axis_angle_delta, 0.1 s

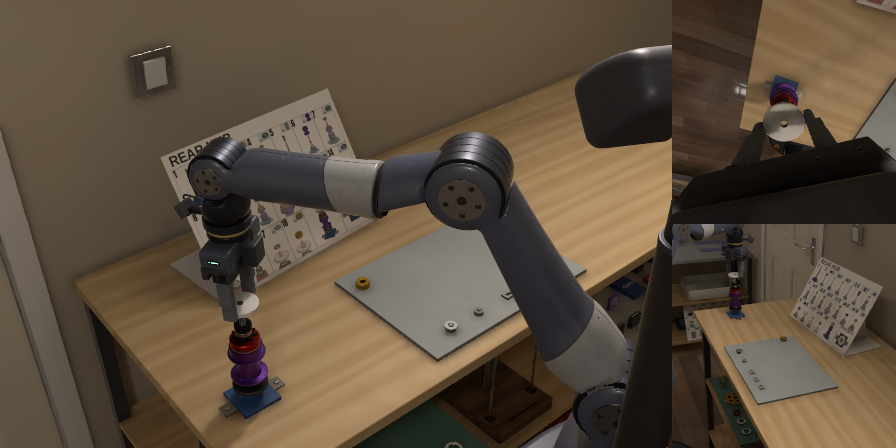R 510 317 202, -1 -1 -100, 58 -82 0, 57. Base. Camera -347 741 938, 69 -49 -54, -60 -80 -4

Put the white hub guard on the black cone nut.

position: 0.0 0.0 -0.4; rotation: -0.55 0.84 0.00 3.4; gripper: 4.7
base: 0.0 0.0 0.0
